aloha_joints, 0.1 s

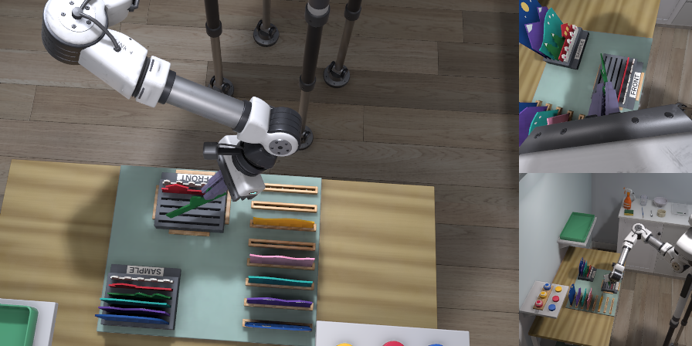R joints 9 101 -109 120 -112 101 147, 636 225 135, 52 -36 -77, -58 -82 -1, 3. Torso joints 662. Base. Camera 849 481 1234, -26 -17 -95, -55 84 0
[0.153, 1.768, -1.900, 2.096, -1.949, 1.763, 2.566, 0.03, 0.662, 0.000, 0.000, 0.000]

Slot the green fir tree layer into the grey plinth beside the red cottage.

[0.071, 1.802, -1.971, 2.016, -1.851, 1.787, 2.714, 0.00, 0.661, 0.000, 0.000, 0.000]
